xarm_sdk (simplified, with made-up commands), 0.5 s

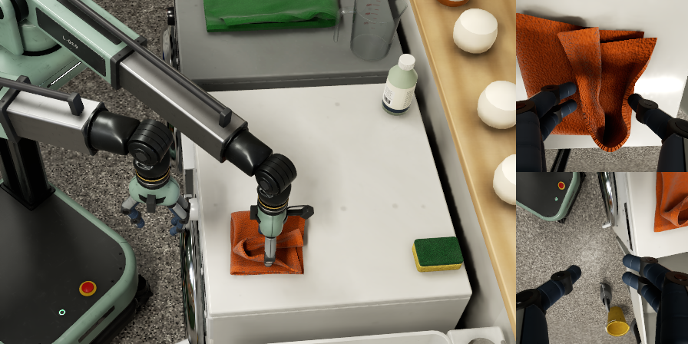R 578 -17 1042, 0 0 -100, 82 57 0, 48, tips 0 -33 145, 12 32 146, -12 32 146. L 716 161 893, 0 0 -100, 64 -77 0, 60, tips 0 40 145, 12 -38 147, -12 -38 147. Camera 1236 -638 2414, -34 49 -80, 78 62 5
right.set_servo_cartesian([578.4, -16.8, 1042.1, 179.8, 0.1, 124.6])
right.set_gripper_position(326)
right.move_thumb(0.0, -33.4, 145.4)
right.move_index(11.5, 32.0, 146.4)
right.move_middle(-11.5, 32.0, 146.4)
left.set_servo_cartesian([716.3, 160.8, 892.9, 180.0, 0.1, 39.5])
left.set_gripper_position(408)
left.move_thumb(0.0, 39.6, 145.4)
left.move_index(11.5, -38.0, 146.9)
left.move_middle(-11.5, -37.9, 146.6)

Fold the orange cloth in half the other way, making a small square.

right.set_servo_cartesian([578.4, -16.8, 1042.0, 179.8, 0.2, 124.6])
right.set_gripper_position(328)
right.move_index(11.5, 32.6, 146.3)
right.move_middle(-11.5, 32.1, 146.4)
left.set_servo_cartesian([745.2, 126.7, 897.7, 178.6, -1.4, 39.5])
left.set_gripper_position(410)
left.move_thumb(0.0, 39.5, 145.6)
left.move_index(11.5, -38.9, 146.4)
left.move_middle(-11.5, -37.7, 146.7)
